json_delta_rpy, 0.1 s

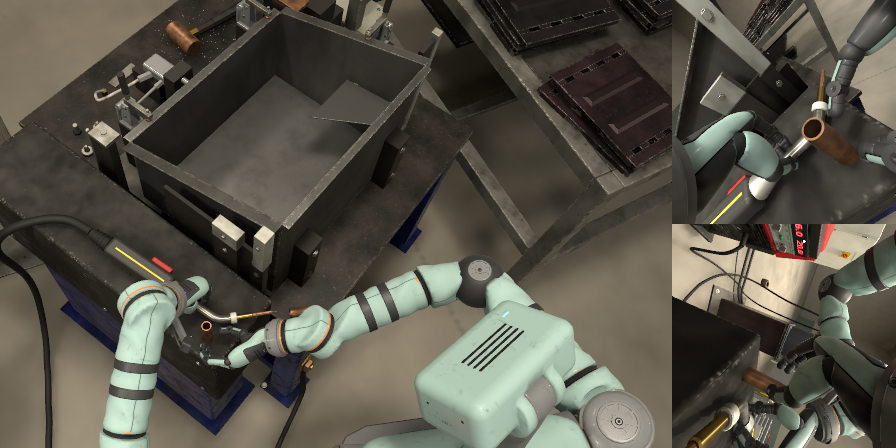R 395 333 829, 63 59 -51, -68 73 0, 27, tips 13 24 103, 18 62 105, 3 65 105. L 473 364 801, 0 0 -100, -74 67 0, 8, tips 12 -28 104, 17 -49 105, 2 -49 105. Camera 36 332 1982, 44 -19 -88, -16 -98 14

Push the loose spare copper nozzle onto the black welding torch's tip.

{"right": {"position": {"x": 2.8, "y": 3.4, "z": -2.7}, "grip": 0.35, "thumb": {"thumb_x": -0.6, "thumb_y": -9.4, "thumb_z": 0.9}, "index": {"index_x": 0.0, "index_y": 7.7, "index_z": 0.7}, "middle": {"middle_x": 0.0, "middle_y": 1.0, "middle_z": 0.0}}, "left": {"grip": 0.00}}
